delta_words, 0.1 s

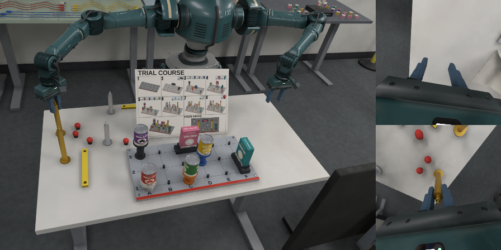R -432 794 951, 0 100 0, -48 0 -88, 19. L 515 794 1174, 0 100 1, -95 0 -31, 52. Base. Camera 934, 8 65 76, 99 -12 0

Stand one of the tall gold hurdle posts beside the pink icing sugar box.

R up 11 tipaway 0 close 19 B500500500
